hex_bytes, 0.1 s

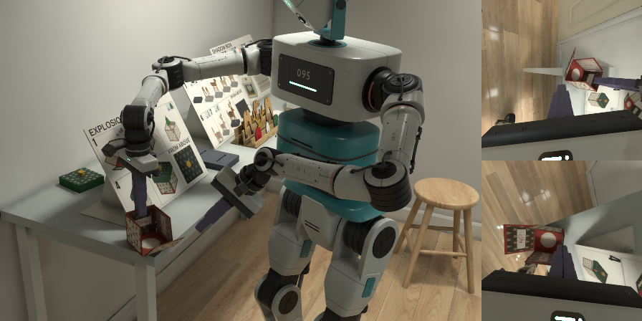R -243 722 1341, 0 100 0, -60 0 80, 0. L -79 725 1275, -63 76 14, -75 -65 17, 0. Base. Camera 802, 1 39 92, 100 -3 0

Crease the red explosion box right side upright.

7FD7F98007EA8047F1BB1800800800800800800FFF800800800
